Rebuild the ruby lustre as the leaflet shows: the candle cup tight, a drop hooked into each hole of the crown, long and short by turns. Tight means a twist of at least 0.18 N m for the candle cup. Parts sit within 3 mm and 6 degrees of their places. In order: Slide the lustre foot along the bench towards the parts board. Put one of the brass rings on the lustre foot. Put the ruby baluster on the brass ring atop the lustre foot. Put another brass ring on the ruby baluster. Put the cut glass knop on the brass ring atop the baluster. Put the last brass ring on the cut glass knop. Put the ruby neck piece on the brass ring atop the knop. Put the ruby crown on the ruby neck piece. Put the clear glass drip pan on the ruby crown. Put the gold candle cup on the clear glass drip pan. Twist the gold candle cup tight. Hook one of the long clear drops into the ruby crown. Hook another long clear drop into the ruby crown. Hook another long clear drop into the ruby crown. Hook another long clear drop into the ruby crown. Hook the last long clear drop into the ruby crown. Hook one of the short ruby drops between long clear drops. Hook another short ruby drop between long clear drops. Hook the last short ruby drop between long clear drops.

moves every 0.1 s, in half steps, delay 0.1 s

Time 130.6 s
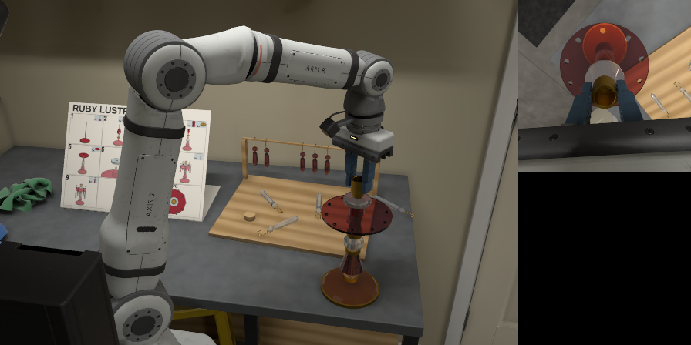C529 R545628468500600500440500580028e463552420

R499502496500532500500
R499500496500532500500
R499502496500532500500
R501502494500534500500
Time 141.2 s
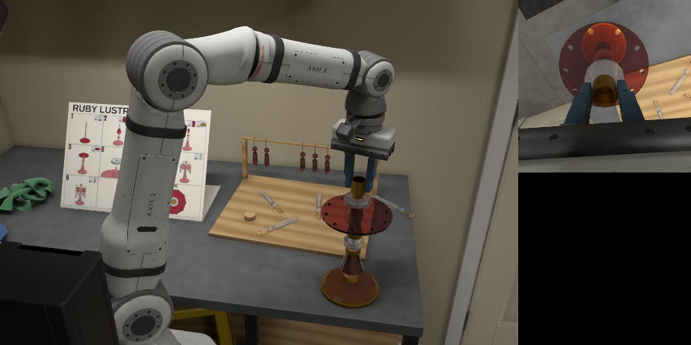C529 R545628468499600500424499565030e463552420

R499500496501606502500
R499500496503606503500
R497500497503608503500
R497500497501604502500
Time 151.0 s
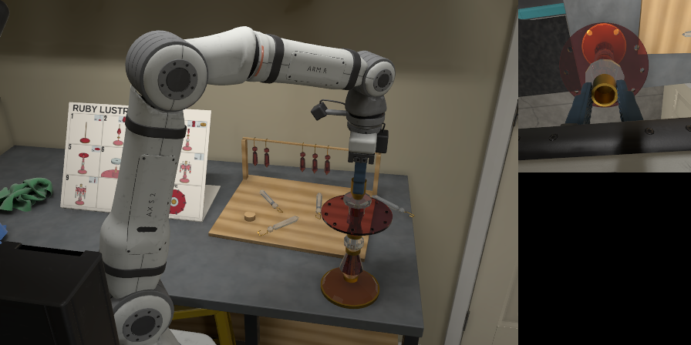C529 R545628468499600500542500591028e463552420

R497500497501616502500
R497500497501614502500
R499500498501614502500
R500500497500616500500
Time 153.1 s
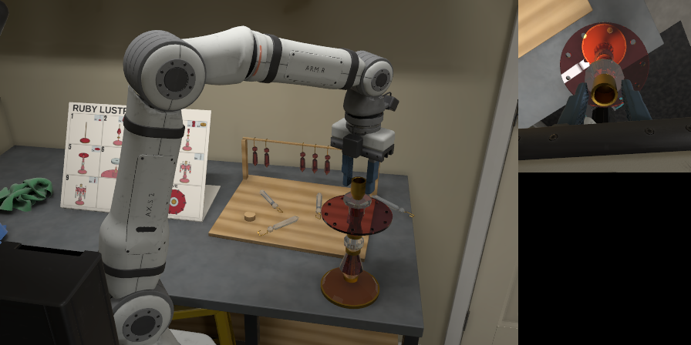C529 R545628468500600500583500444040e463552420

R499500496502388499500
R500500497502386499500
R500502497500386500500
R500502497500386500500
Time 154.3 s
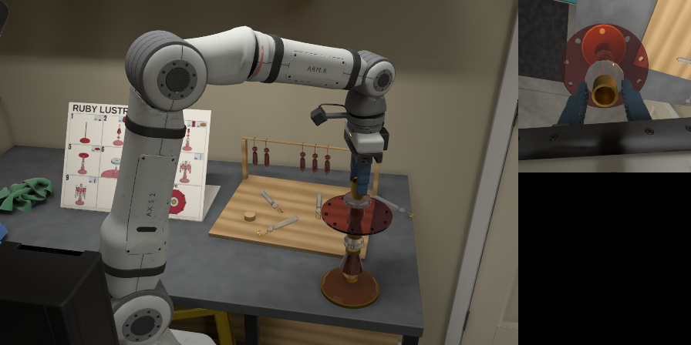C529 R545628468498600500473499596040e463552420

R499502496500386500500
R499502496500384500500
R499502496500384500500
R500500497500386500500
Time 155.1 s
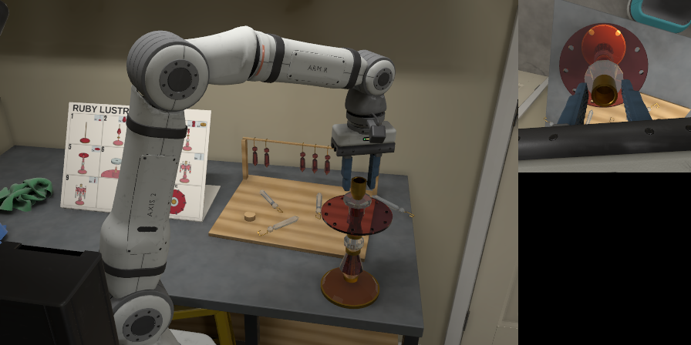C529 R545628468499600498406498467040e463552421

R499500496500384500500
R500502497500384500500
R500502497500386500500
R500502497500390500500
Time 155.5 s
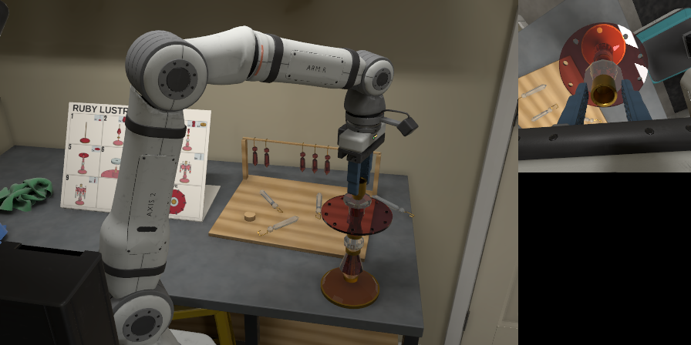C529 R545628468500600499451499413040e463552421

R500500497500408500500
R500500497503432500500
R499500496503464500500
R499502496500486500500
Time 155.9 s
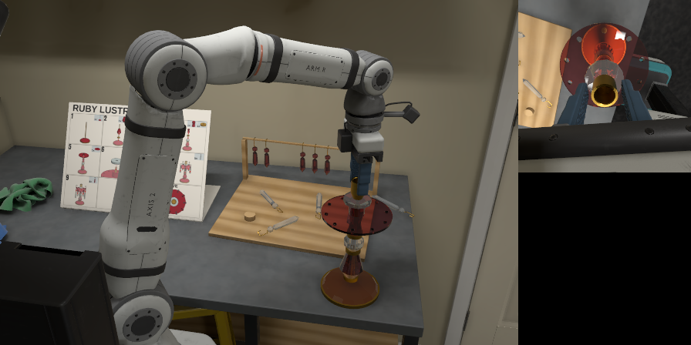C529 R545628468500600500518500402040e463552420

hold
R500502497500500500460
hold
hold
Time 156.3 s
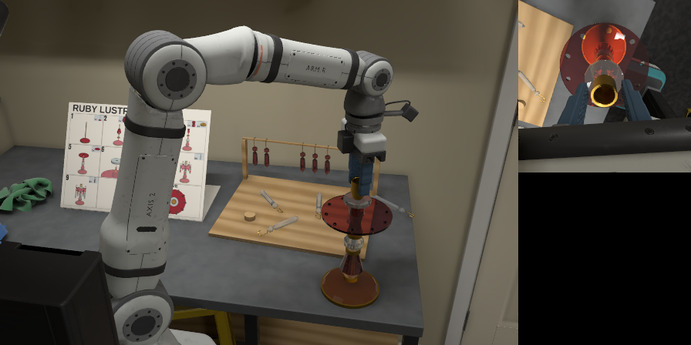C529 R545628467500600499521499402040e463552420

hold
hold
hold
R499502496500504500500
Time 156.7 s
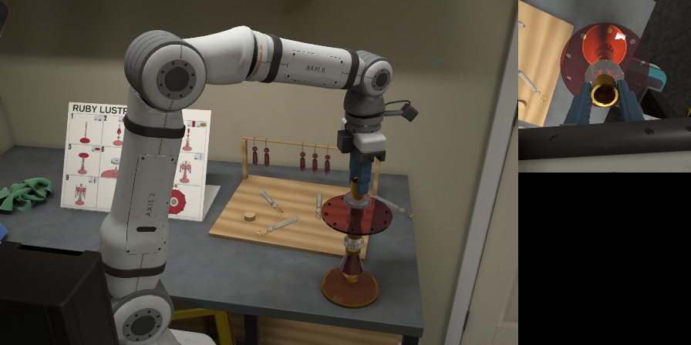C529 R545628468500600500521500402030e463552420

R499502496500524500500
R499502496500548500500
R499502496500578500500
R499502496500600500500
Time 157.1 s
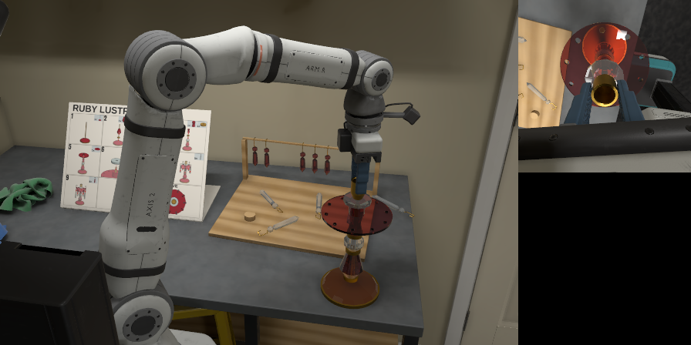C529 R545628468500600499497499400030e463552420

R499502496498612501500
R499502496498614501500
R499502496498616501500
R499500496498616501500
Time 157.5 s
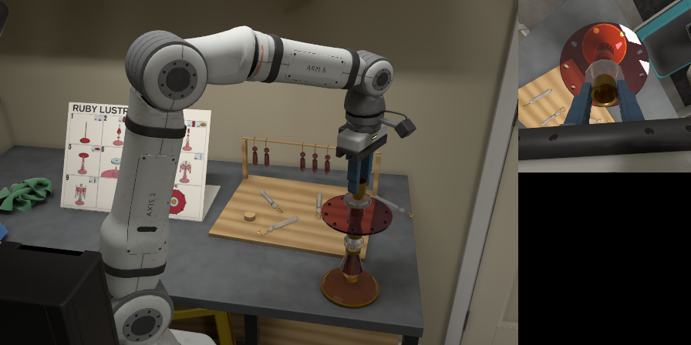C529 R545628468499600499420499440030e463552421

R499500496498614501500
R499500496498614501500
R499500496501616502500
R499500496501616502500
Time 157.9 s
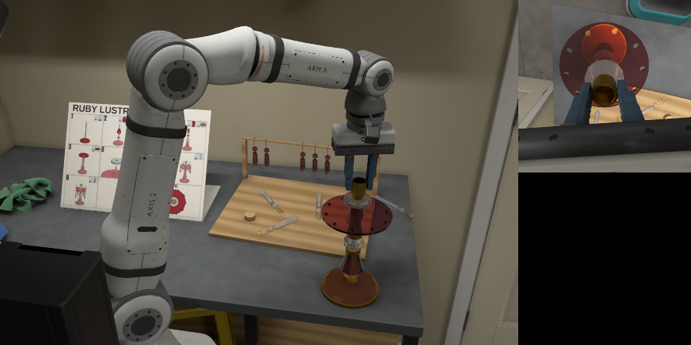C529 R545628468499600499402499517030e463552421

R499500496500614503500
R499500496500614503500
R499500496500616503500
R499500496501616502500
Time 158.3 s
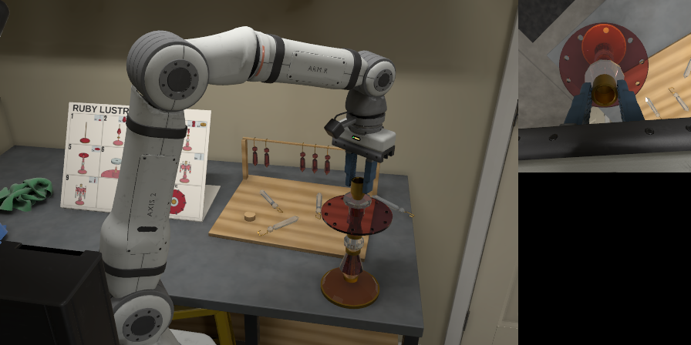C529 R545628468498600500446499584030e464552420

R499500496501614502500
R499500496500614500500
R499500496501616502500
R499500496501616502500
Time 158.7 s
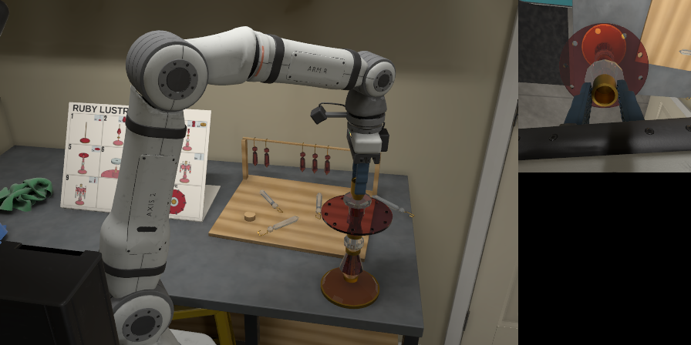C529 R545628468499600500514500599030e463552420

R499500496500614500500
R499500496500614500500
R499500496500614500500
R499500496500616500500
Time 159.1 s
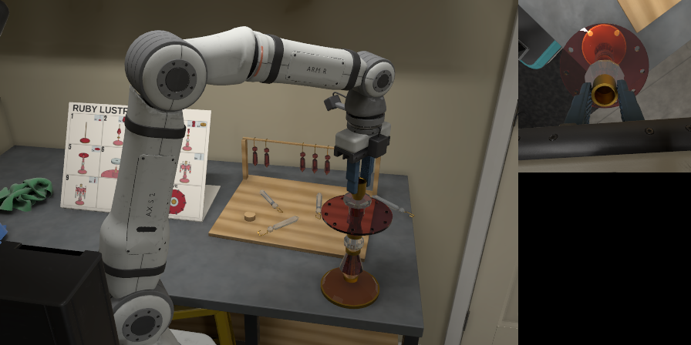C529 R545628468499600501587500549030e463552420

R499500496500616500500
R499500496500614500500
R499500496500614500500
R499500496500612500500
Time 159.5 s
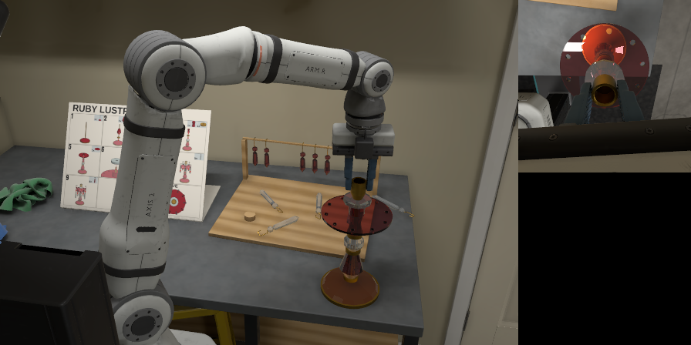C529 R545628468500600500595500469030e463552420

R499500496500592500500
R499500496500568500500
R499500496500538500500
hold
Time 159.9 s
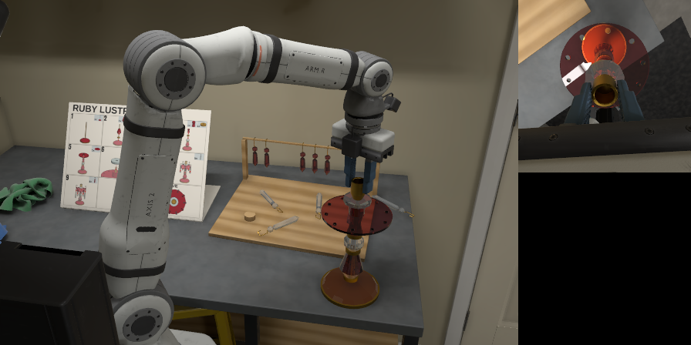C529 R545628468501600500568500427030e463552420

hold
hold
R499500496500500500515
R499500496500500500510
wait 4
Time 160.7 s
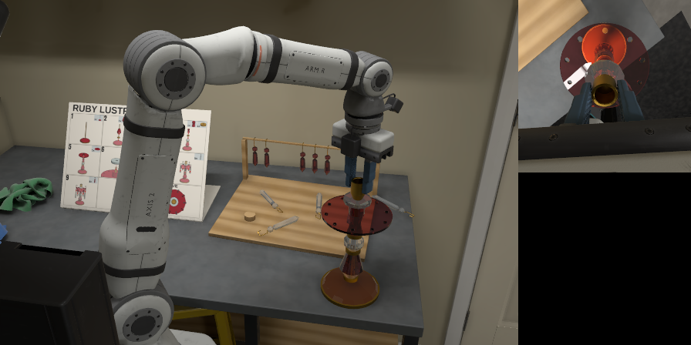C529 R545628468501600500567500426037e463551420

R500500497
hold
R500502497500488500500
R500502497500466500500
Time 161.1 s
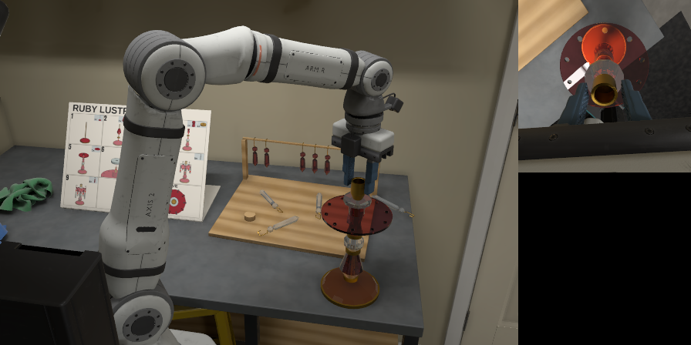C529 R545628468501600500569499428040e463552420

R500502497500438500500
R500500497500412500500
R499500496501394502500
R499500496501388502500
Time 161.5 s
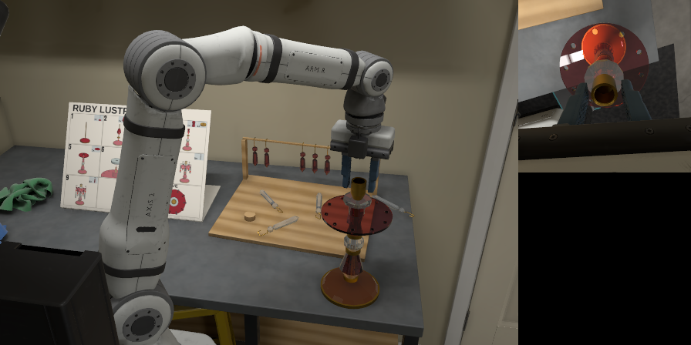C529 R545628468500600500597500477040e463552420

R500502497500388500500
R499502498502388499500
R499502498502388499500
R499500496500388500500
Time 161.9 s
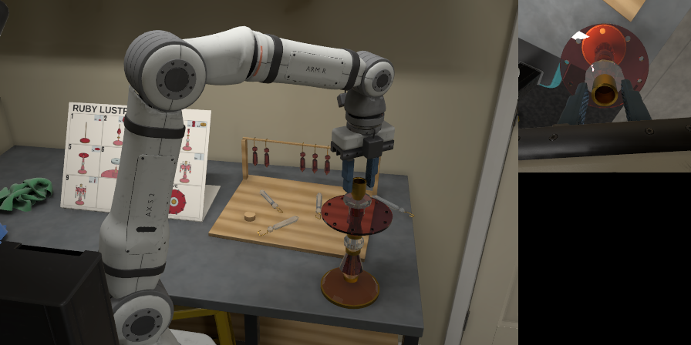C529 R545628468500600501589500546040e463552420

R500502497500388500500
R500502497500388500500
R499502496500388500500
R499500496500388500500
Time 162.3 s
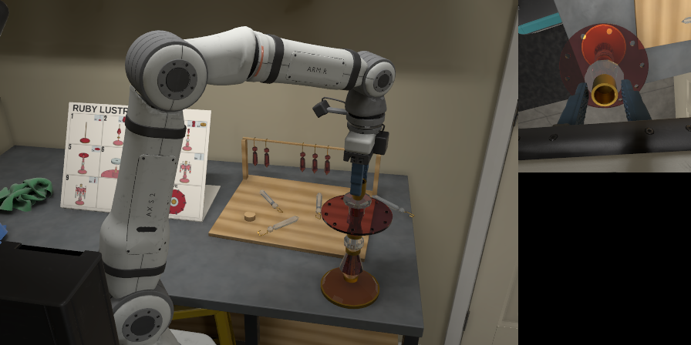C529 R545628468499600501529500596040e463552420

R500500497500388500500
R500502497500388500500
R500502497500388500500
R499502496500388500500
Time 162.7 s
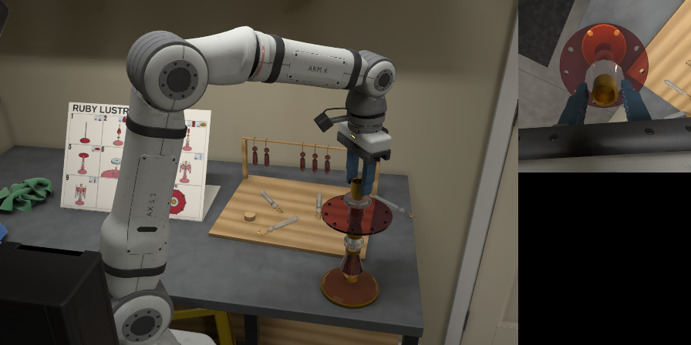C529 R545628468498600500443499582040e464552421

R499502496500388500500
R499502496500388500500
R500500497500388500500
R500500497500388500500
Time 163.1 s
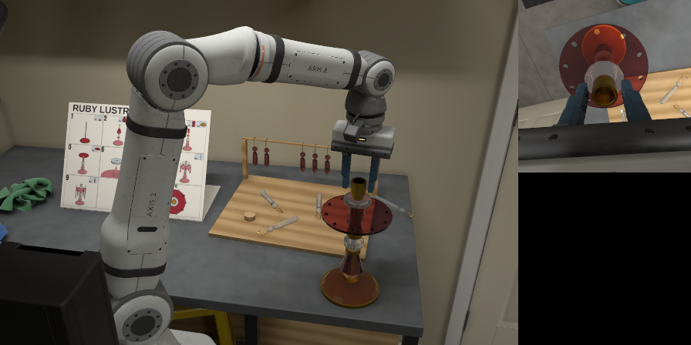C529 R545628467498600499401499516040e464552421

R500502497501400502500
R500502497503422500500
R500502497502450499500
R499502496500476500500
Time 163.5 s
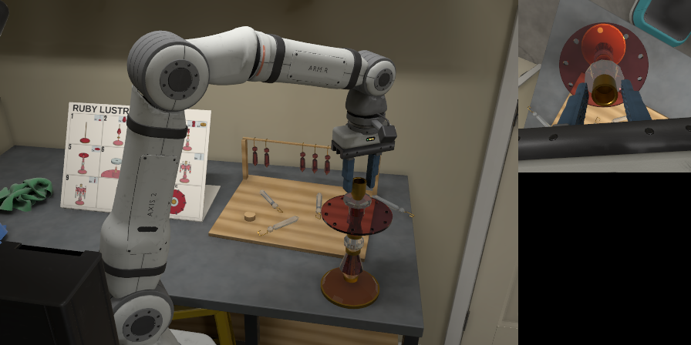C529 R545628468498600499407498463040e464552421

R499500496500494500500
R500502497
R500500497500502500460
R499502498500500500500
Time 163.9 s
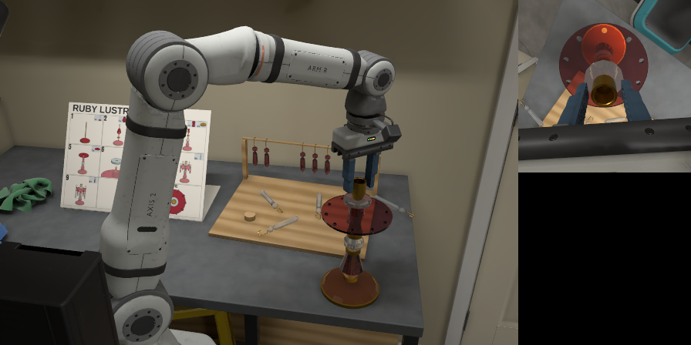C529 R545628467499600499409498458040e463552421

R500502497
hold
hold
hold
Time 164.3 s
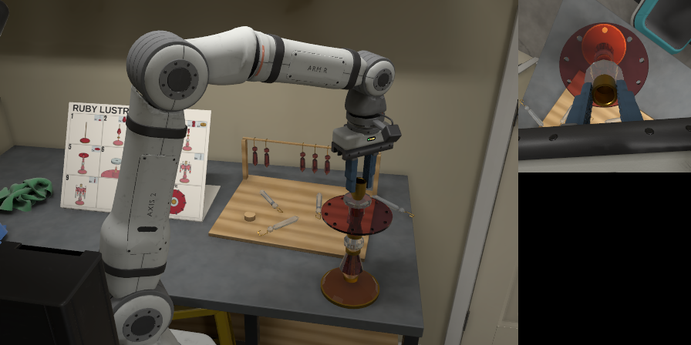C529 R545628468499600499409499458028e463552421

R499500496500512500500
R499500496500532500500
R499500496500560500500
R499500496500588500500
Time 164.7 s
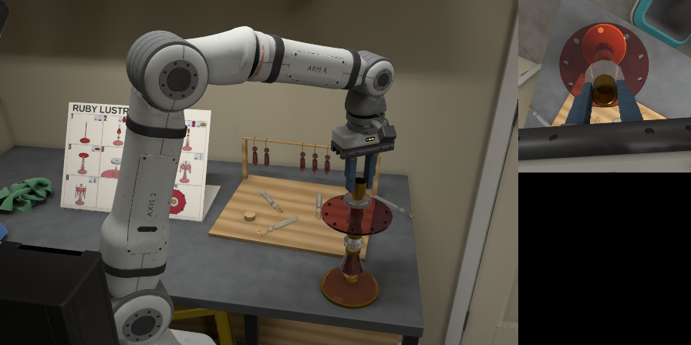C529 R545628468499600499402499479028e463552421

R499500496500604500500
R499500496500608500500
R499500496498608501500
R499500496500610503500
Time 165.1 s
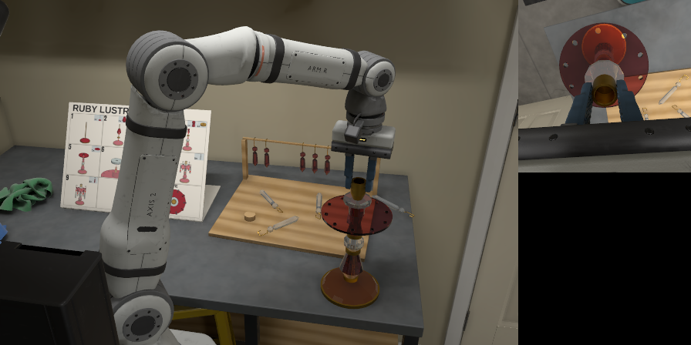C529 R545628468499600500414499551028e463552421

R500500497501610502500
R500500497501610502500
R500500497501610502500
R500500497500610500500
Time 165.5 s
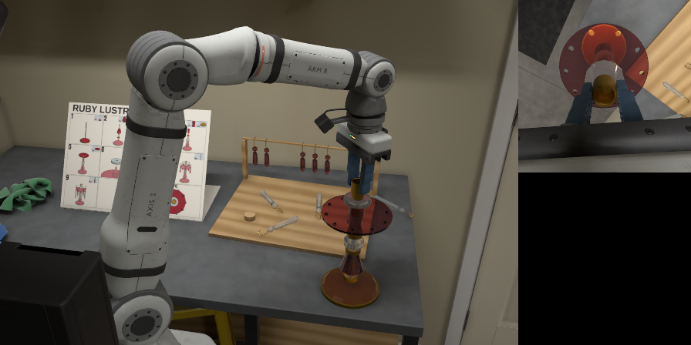C529 R545628468498600500476499597028e463552420

R500500497500598500500
R500500497500576500500
R500500497500558500500
R499500496500546500500
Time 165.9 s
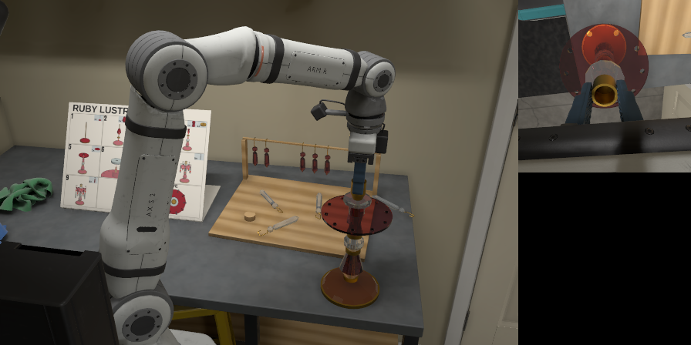C529 R545628468499600501533500595028e463552420

R499500496500540500500
R499500496500538500500
R499500496500540500500
R499500496500540500500
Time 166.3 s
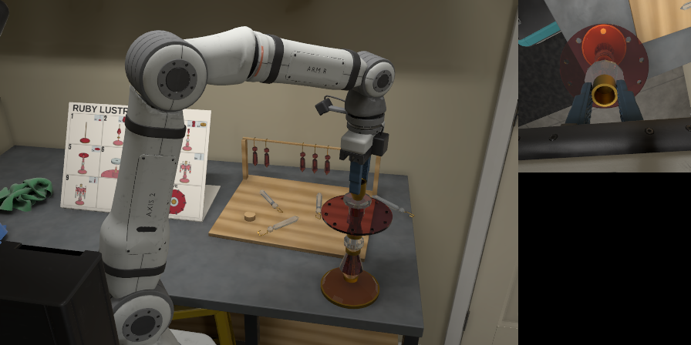C529 R545628468499600501555500584028e463552420

R499500496500540500500
R499500496500538500500
R499500496500538500500
R499500496500540500500
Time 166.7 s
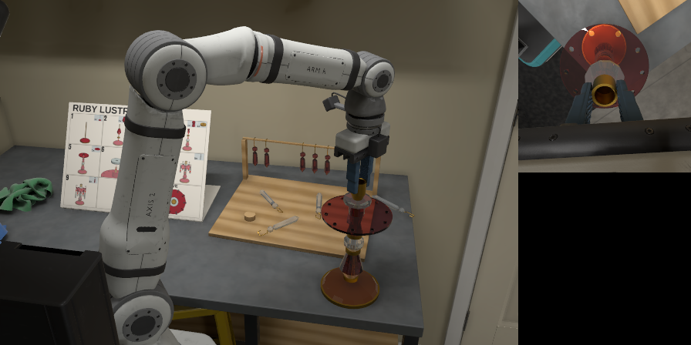C529 R545628468499600501578500563028e463552420

R499500496500536500500
R499500496500524500500
R499500496500516500500
R499500496500514500500
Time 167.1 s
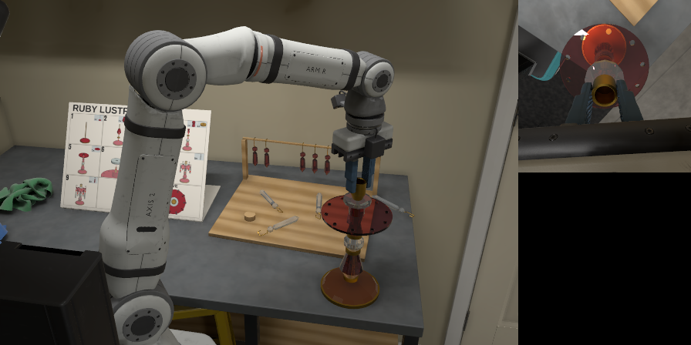C529 R545628468500600501588500547028e463552420

R499500496500514500500
R499500496500516500500
R499500496500512500500
hold
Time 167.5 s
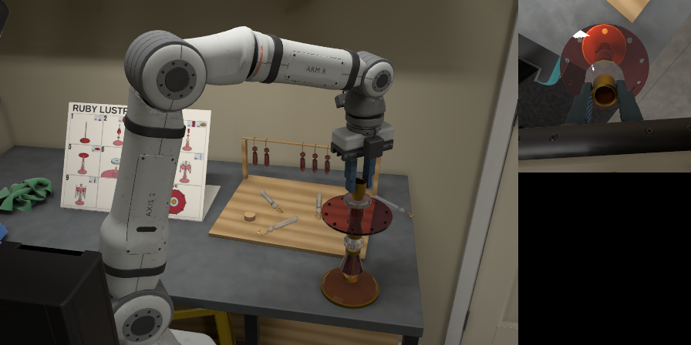C529 R545628468500600501592500540028e463552420

R497502497500500500500
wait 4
R497502497500502500500
R497502497500506500500
hold
hold
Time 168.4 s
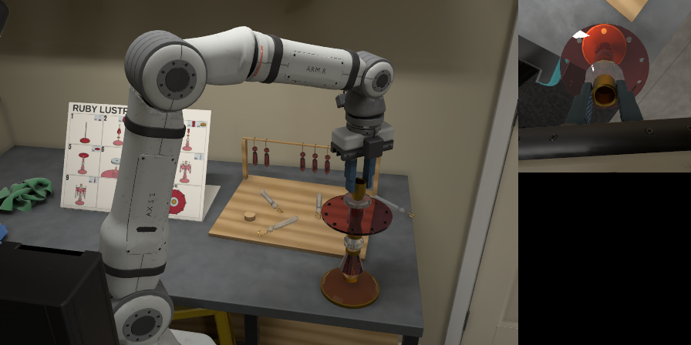C529 R545628468500600500592500538028e463552420

R497502497500504500516
hold
hold
hold
